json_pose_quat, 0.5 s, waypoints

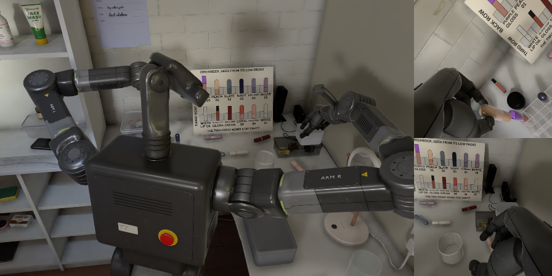R 417 -348 283, 0 50 -87, 100 0 0, 20, tips 15 22 124, 15 71 125, 6 44 74, -10 40 66, -21 39 60. L 512 213 228, 2 9 -100, -100 -7 -2, 7, tips 15 -31 124, 15 -61 125, 6 -45 62, -10 -42 56, -22 -42 51. Base. Camera -492 -270 862, 79 21 -58, 26 -97 -1
{"right": {"position": [0.417, -0.348, 0.283], "rotation": [0.183, -0.683, -0.683, -0.182], "gripper": 0.020, "thumb": [0.015, 0.022, 0.124], "index": [0.015, 0.071, 0.125], "middle": [0.006, 0.044, 0.074], "ring": [-0.010, 0.040, 0.066], "little": [-0.021, 0.039, 0.060]}, "left": {"position": [0.512, 0.213, 0.228], "rotation": [0.041, -0.730, 0.682, 0.026], "gripper": 0.007, "thumb": [0.015, -0.031, 0.124], "index": [0.015, -0.061, 0.125], "middle": [0.006, -0.045, 0.062], "ring": [-0.010, -0.042, 0.056], "little": [-0.022, -0.042, 0.051]}, "base": [0.000, 0.000, 0.000]}

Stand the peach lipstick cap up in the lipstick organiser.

{"right": {"thumb": [0.015, 0.022, 0.125]}, "left": {"position": [0.526, 0.189, 0.213], "rotation": [0.031, -0.695, 0.718, 0.010], "gripper": 0.000, "thumb": [0.016, -0.040, 0.122], "index": [0.016, -0.054, 0.122], "ring": [-0.011, -0.042, 0.057], "little": [-0.021, -0.041, 0.052]}}
